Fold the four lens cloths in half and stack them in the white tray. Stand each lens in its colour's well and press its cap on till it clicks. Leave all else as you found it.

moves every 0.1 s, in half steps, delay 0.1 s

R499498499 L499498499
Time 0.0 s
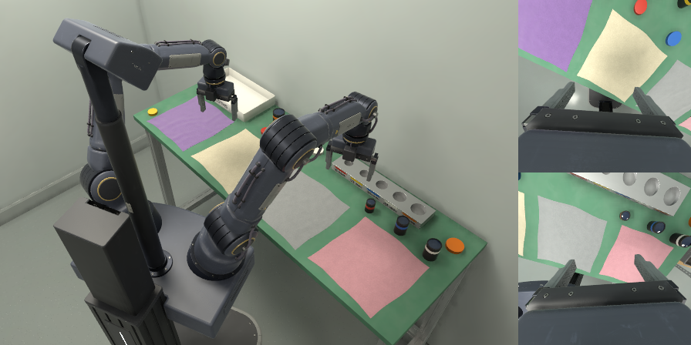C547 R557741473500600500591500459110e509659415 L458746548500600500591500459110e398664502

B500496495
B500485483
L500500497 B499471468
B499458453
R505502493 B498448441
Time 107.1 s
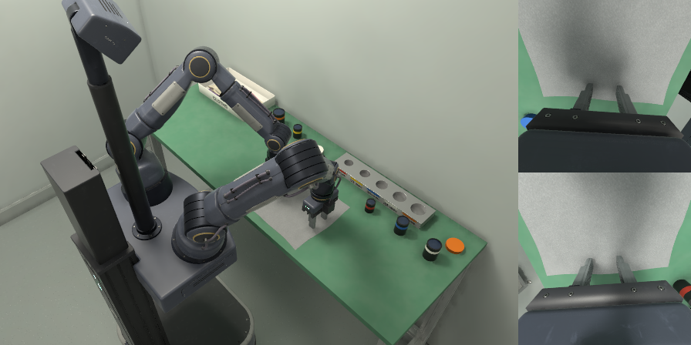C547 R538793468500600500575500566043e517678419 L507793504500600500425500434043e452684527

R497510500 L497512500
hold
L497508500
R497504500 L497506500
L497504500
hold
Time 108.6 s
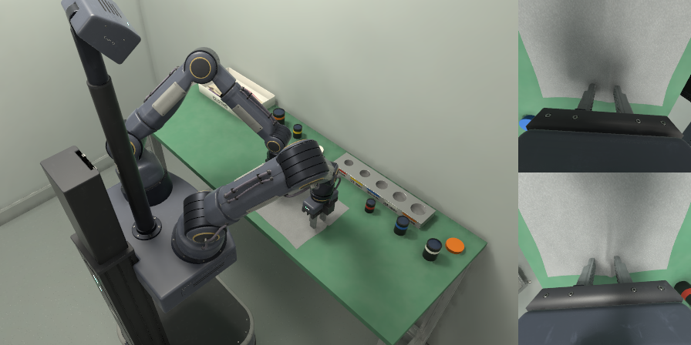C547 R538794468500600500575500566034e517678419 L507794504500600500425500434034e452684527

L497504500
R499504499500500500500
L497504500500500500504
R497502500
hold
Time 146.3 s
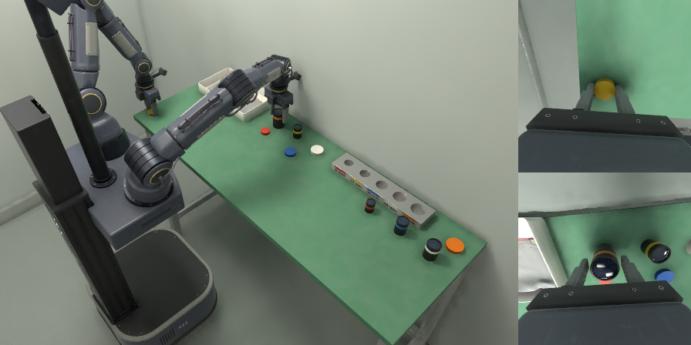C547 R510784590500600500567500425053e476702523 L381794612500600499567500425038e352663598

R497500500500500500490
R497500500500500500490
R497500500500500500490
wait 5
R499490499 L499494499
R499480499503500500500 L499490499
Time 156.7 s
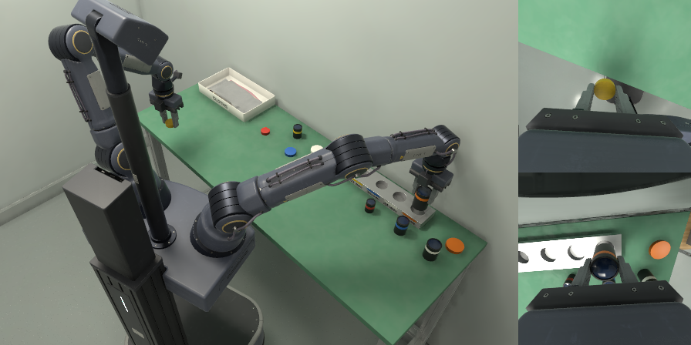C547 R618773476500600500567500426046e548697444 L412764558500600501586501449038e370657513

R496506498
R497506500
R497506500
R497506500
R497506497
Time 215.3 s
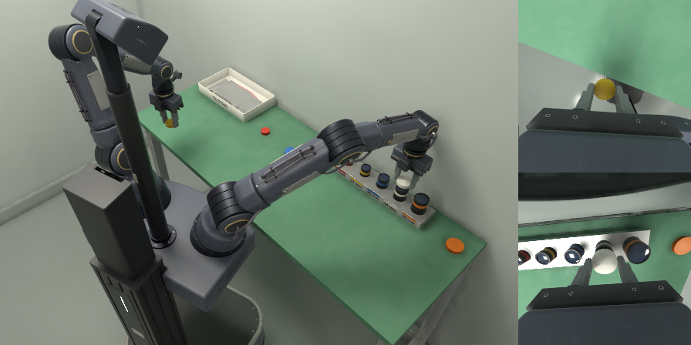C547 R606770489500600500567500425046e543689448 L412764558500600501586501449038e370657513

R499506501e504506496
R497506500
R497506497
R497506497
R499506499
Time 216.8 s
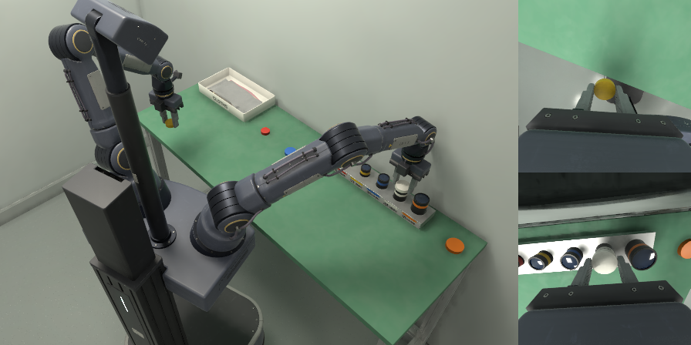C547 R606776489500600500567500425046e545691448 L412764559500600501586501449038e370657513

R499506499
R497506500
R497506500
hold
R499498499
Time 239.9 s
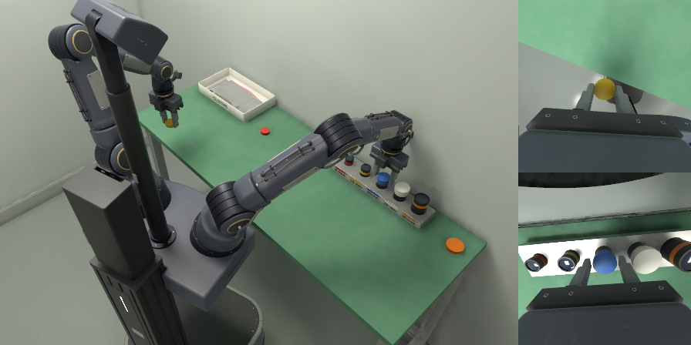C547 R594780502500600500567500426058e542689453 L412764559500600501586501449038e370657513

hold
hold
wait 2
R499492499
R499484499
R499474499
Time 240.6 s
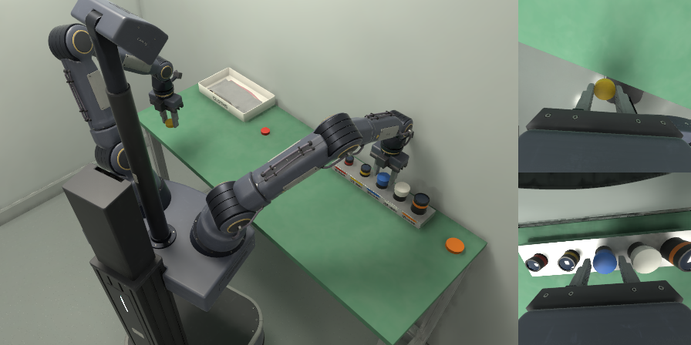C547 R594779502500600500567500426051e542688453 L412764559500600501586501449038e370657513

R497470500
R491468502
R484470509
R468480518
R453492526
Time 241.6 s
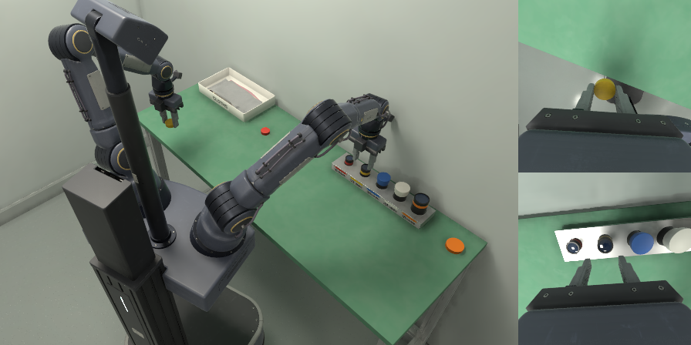C547 R574772516501600500567500426051e534680457 L412764559500600501586501449038e370657513

R428500546
R430500544
R430500544
R428502543
R431502543
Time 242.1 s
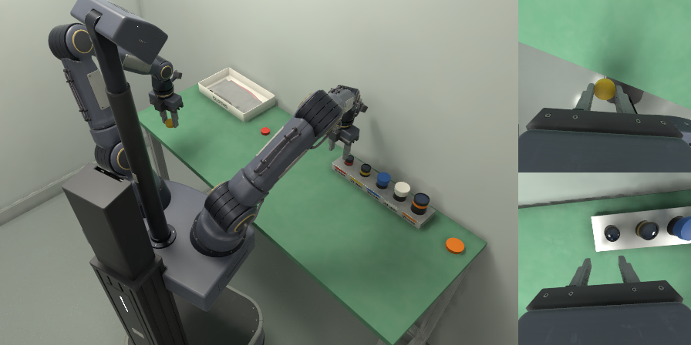C547 R556772528501600500567500426051e529678463 L412764559500600501586501449038e370657513

R428502546
R429502547
R434504549
R436506552
R439508552
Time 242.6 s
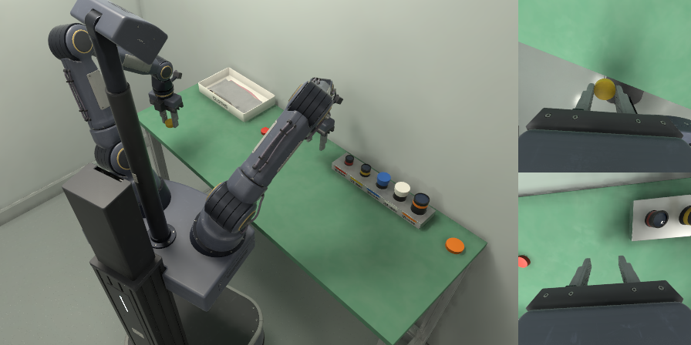C547 R539774540500600500567500426051e525678471 L412764559500600501586501449038e370657513

R439508555e488520546
R439508555
R439508555
R438508553
R438508553
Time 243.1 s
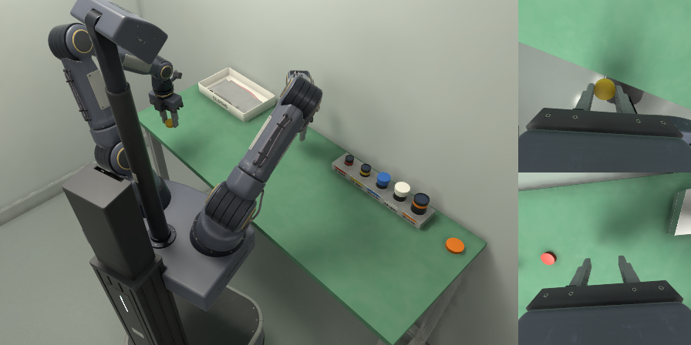C547 R522776557501600500567500426051e519683486 L412764559500600501586501449038e370657513

R436508555
R440508553
R442508552
R442508552
R445508547
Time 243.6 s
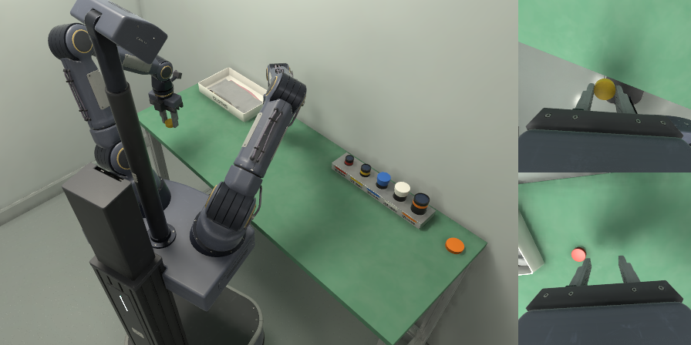C547 R506779572500600500567500426051e509690499 L412764559500600501586501449038e370657513

R451508541
R461512532
R475518523501500501500
R487524509
R494526503
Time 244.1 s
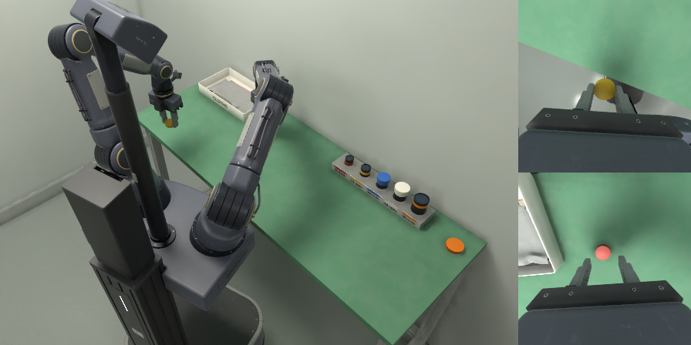C547 R497783580500600500567500426051e503697506 L412764559500600501586500449038e370657513

R499522499500500500500
R501516499
hold
hold
R500498497
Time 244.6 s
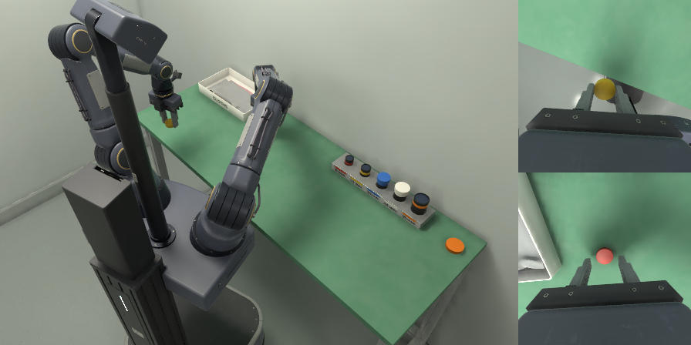C547 R497787580500600500567500426051e503699508 L412764559500600501586500449038e370657513

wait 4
R502500496
hold
hold
hold
R500500497
R501504499
R501510499
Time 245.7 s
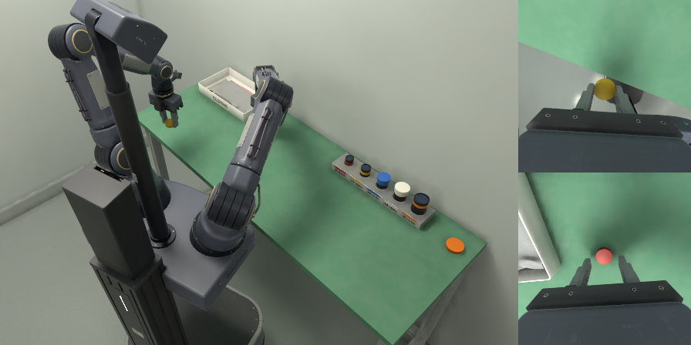C547 R497787580500600500567500426051e504698507 L412764559500600501586500449038e370657513

R500512497
R500514497
R500512497
R501514499
R500512497
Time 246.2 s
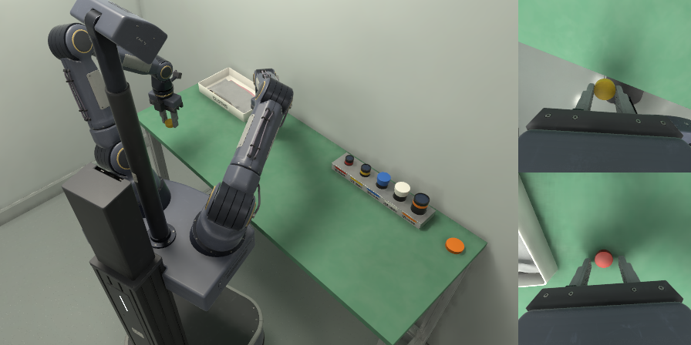C547 R497791580500600500567500426051e504700508 L412764559500600501586500449038e370657513

R499510499
R499506499
hold
hold
R500498497500500500460
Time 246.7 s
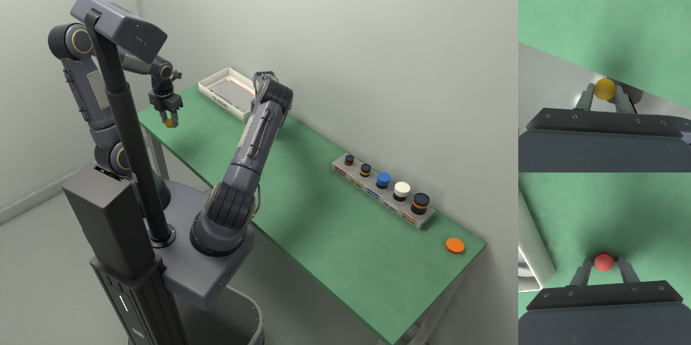C547 R497793580500600500567500426051e504701509 L412764559500600501586500449038e370657513

R500498497500500500460
R500500497500500500460
hold
R500498497500500500460
R501498499500500500490
R501498499501500499490
R500498497501500499490
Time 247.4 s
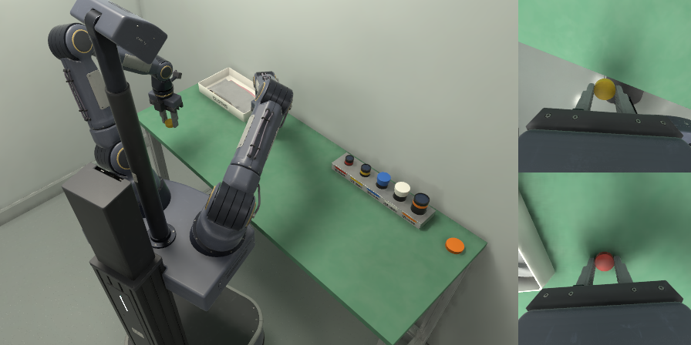C547 R497794580500600500567500426035e504702509 L412764559500600501586500449038e370657513

hold
hold
hold
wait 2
R499492499e507506499
R499486499e509502498
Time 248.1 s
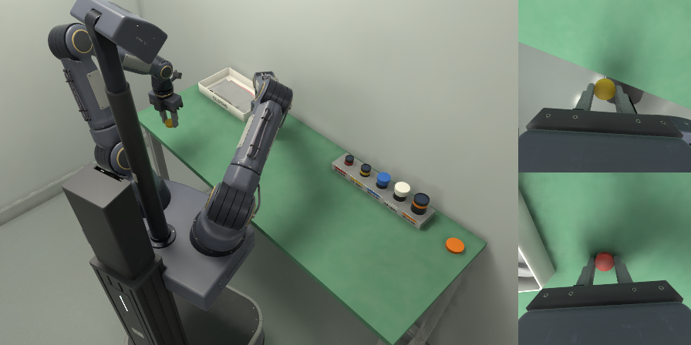C547 R497793580501600500567500426035e504701509 L412764559500600501586500449038e370657513

R501476499e503494495
R501468499e500488494
R500460497499500501500e498486491
R502450496
R506448492
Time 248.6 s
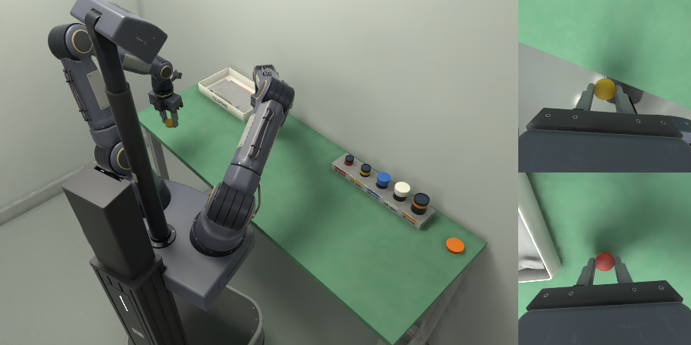C547 R497785580500600500567500426035e504699507 L412764559500600501586500449038e370657513

R513450488
R531462475
R549478462
R559488455
R563490454
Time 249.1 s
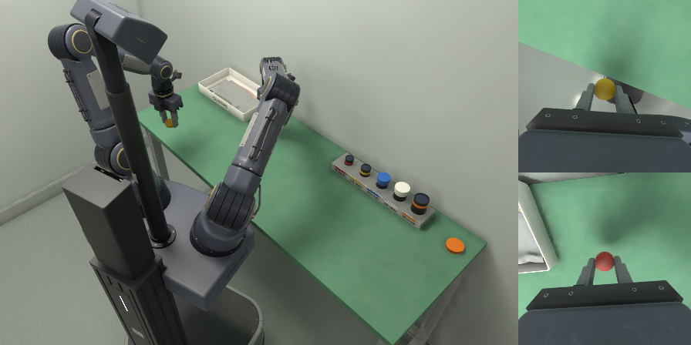C547 R505776574500600500567500426035e508692501 L412764559500600501586500449038e370657513

R563490454
R561490454
R559490455
R561490454
R559490455
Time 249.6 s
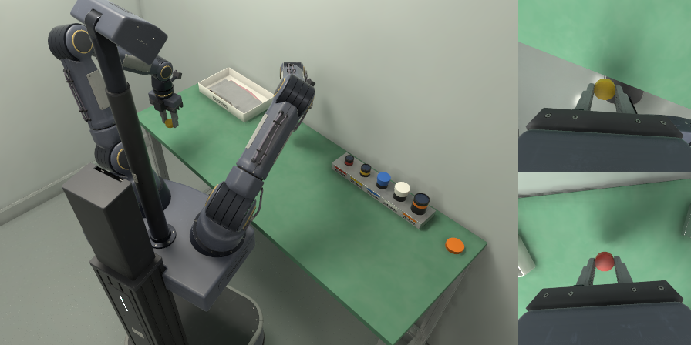C547 R521774562500600500567500426035e516686491 L412764559500600501586500449038e370657513

R562490455
R562490455e533494462
R562492455e532496461
R560494456e523496466
R559496458
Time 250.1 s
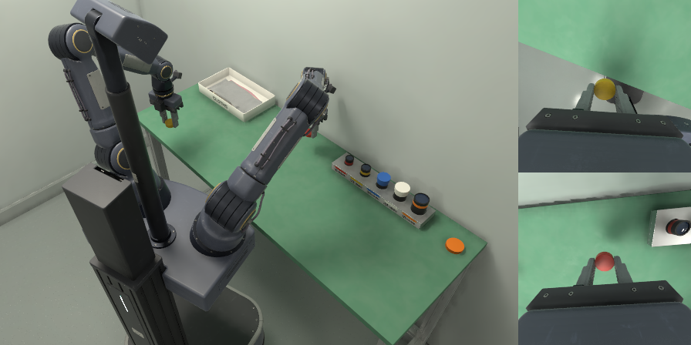C547 R537772551500600500567500426035e524683480 L412764559500600501586501449038e370657513

R563496457500500500500
R563498457
R563498457
R562500458
R559500461
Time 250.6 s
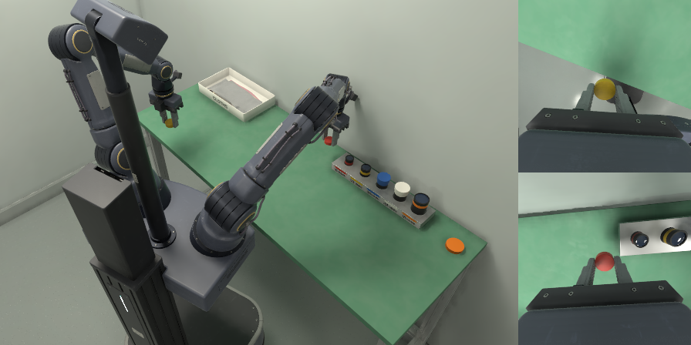C547 R556772538500600500567500426035e530683471 L412764559500600501586501449038e370657513

R554498462
R550498466
R543500470
R531504478
R521506484
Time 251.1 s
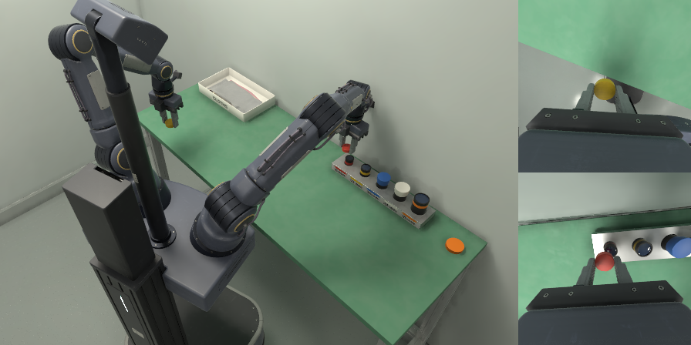C547 R568772530499600500567500426035e534684466 L412764559500600501586501449038e370657513

R512508489
R503510495
R499508499
hold
hold
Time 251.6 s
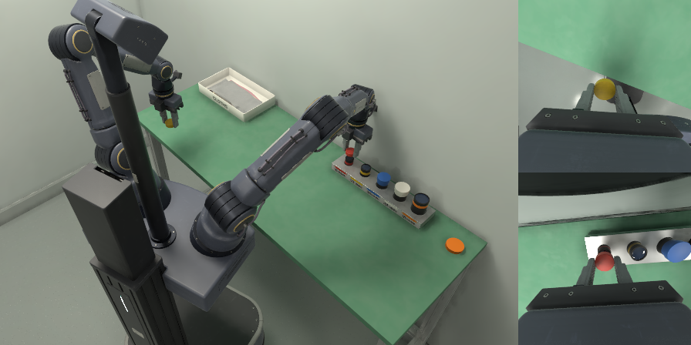C547 R570774529500600500567500426035e535685466 L412764559500600501586501449038e370657513

hold
hold
hold
hold
R497498500
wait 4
R499502499
R499506499
R497508497
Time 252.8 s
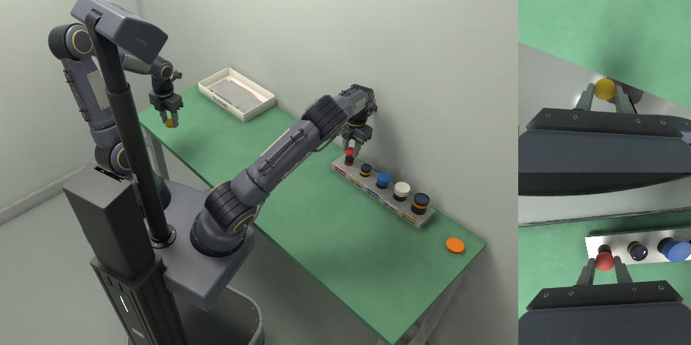C547 R570774529500600500567500426035e535685466 L412764559500600501586501449038e370657513

R497506497
R499506499
R499506499
R499506499
R499506499
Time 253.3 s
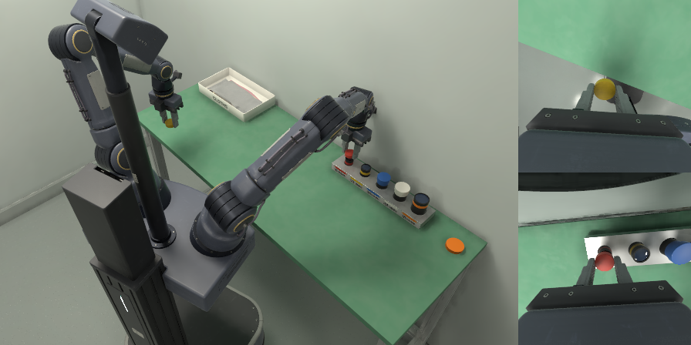C547 R570777529500600500567500426035e535686467 L412764559500600501586501449038e370657513

R499506499
R499506499
R499506499
R499506499
R499506499
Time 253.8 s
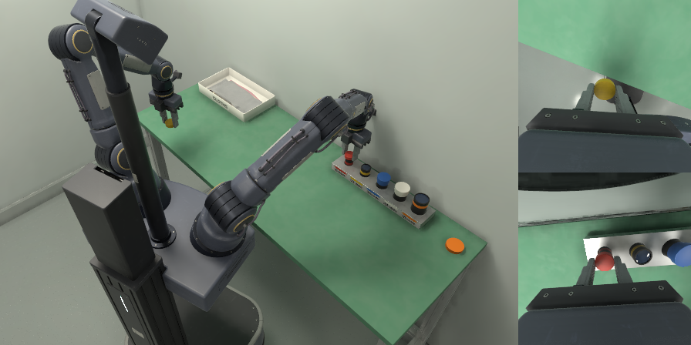C547 R570779529500600500567500426035e535687467 L412764559500600501586501449038e370657513

R499506499
R499506499
R499506499
R499506499
R499506499
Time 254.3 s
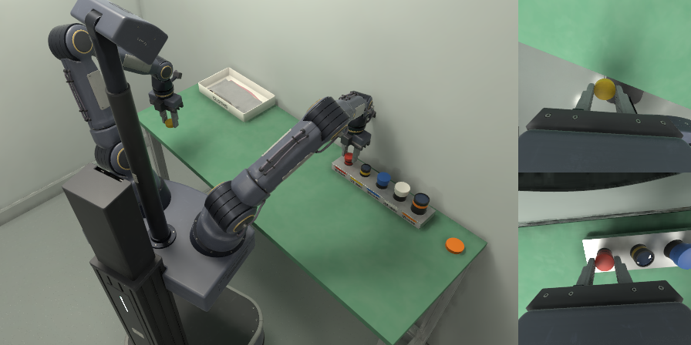C547 R570781529500600500567500426035e536687468 L412764559500600501586501449038e370657513

R499506499
R499504499
R499498499
hold
hold
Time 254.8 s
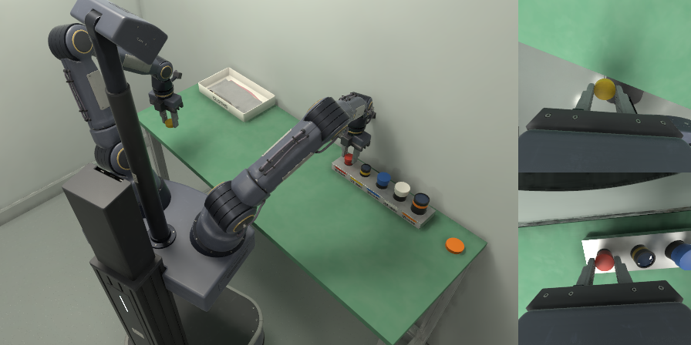C547 R570782529500600500567500426035e536688468 L412764559500600501586501449038e370657513

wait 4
R499500499
R499502499
R499504499
hold
R499506499
hold
R499508499
R499510499
hold
R499512499
hold
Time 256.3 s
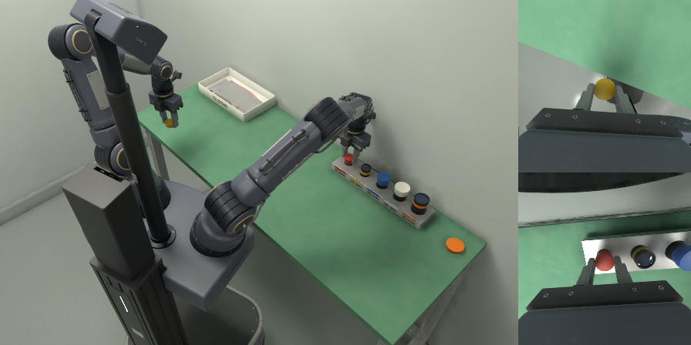C547 R570782529500600500567500426035e536688468 L412764559500600501586501449038e370657513

R499514499
hold
R497516497
R497518497
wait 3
R497512497
R497508497
R497504497
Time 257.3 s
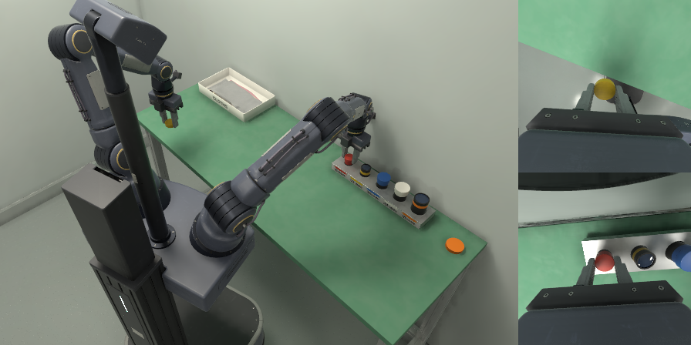C547 R570782529500600500567500426035e536688468 L412764559500600501586501449038e370657513

R497500497
R497496497
R497492497
hold
hold
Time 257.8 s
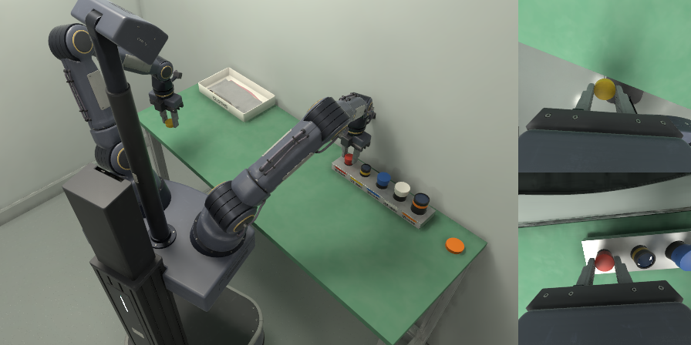C547 R570782529500600500567500426035e536687468 L412764559500600501586501449038e370657513

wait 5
R499500499
hold
R499502499
R499502499
R499502499
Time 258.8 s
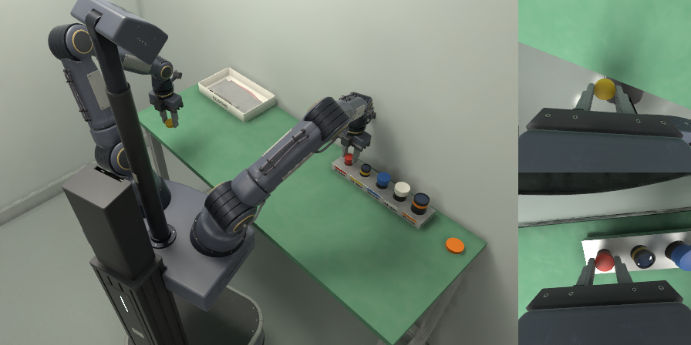C547 R570782529500600500567500426035e536688468 L412764559500600501586501449038e370657513

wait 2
R497500497500500500515
R497500497500500500513
hold
R499498499
hold
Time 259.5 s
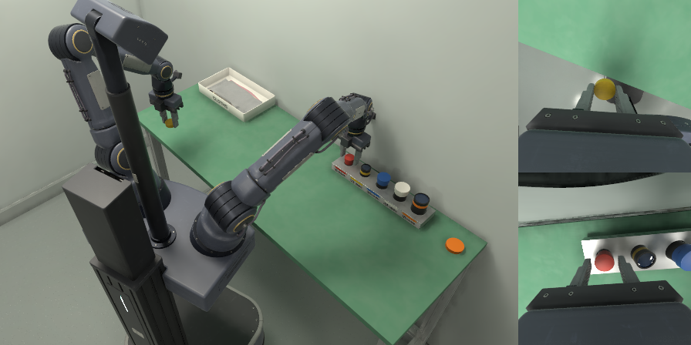C547 R570782529500600500567500426048e536688468 L412764559500600501586501449038e370657513

hold
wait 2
R500482500
R499464501
R496448501500496500500
R494444500500492500500
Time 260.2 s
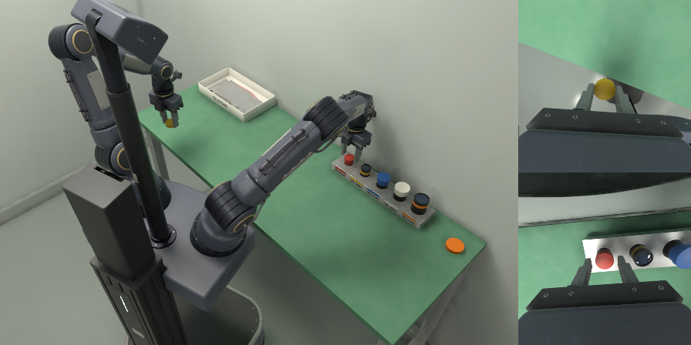C547 R570778529500600500567500426048e535685467 L412764559500600501586501449038e370657513

R493452501500486500500
R490462504500480500520
R489472502500480500500
R490478501500484500500
R494488500
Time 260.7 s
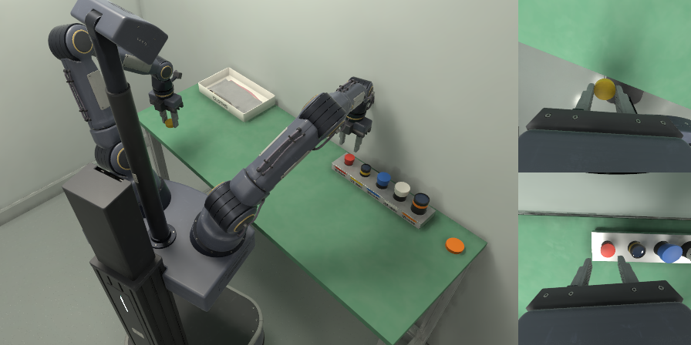C547 R568768530500600500576500435048e533682465 L412764559500600501586501449038e370657513

R497494500
hold
hold
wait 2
B500497498
B498489493
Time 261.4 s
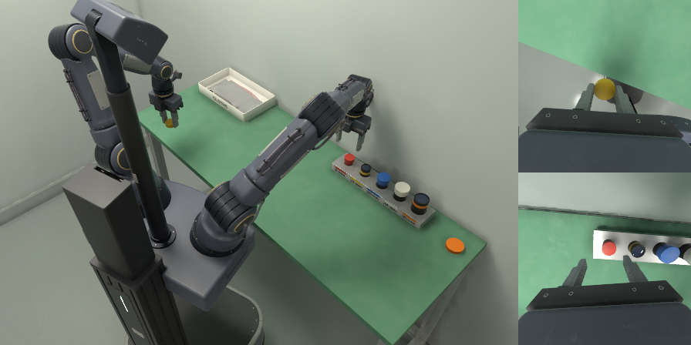C547 R567766530500600500578500438068e532682465 L412764559500600501586501449038e370657513

B496477485
B493466477
B491455471
B490447465
B488440460
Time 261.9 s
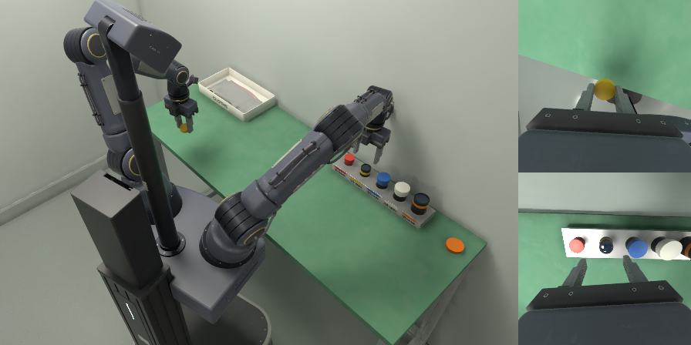C547 R586766507500600499573500432068e548682441 L433764548500600501582500442038e391657504

B487438458
B487436458
B487437459
B488439460
B489448465
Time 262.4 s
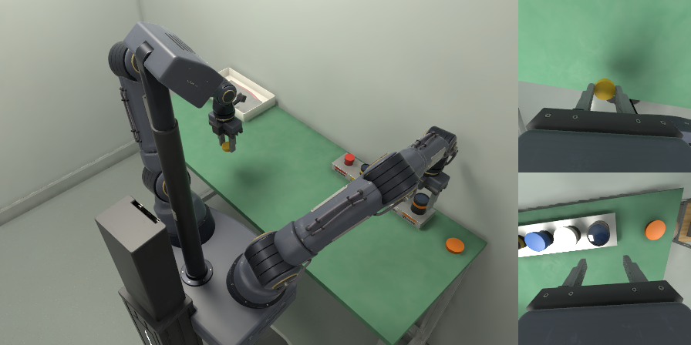C547 R614766462500600500563500422068e566682406 L469764524500600501573500432038e418657488

B491454469
B493464476
B496476484
B498487491
hold
